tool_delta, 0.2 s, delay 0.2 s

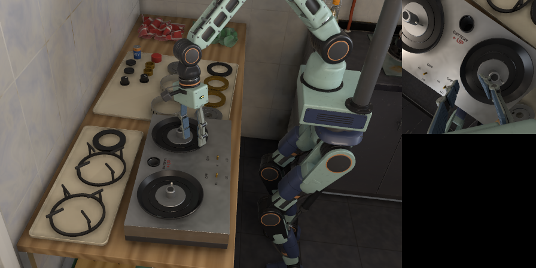R 21 862 1066, 11 99 -12, -70 16 69, 58. Base. Camera 1785, 3 62 78, 100 -5 0

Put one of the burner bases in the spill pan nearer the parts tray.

R467531442499501506506 B500500500
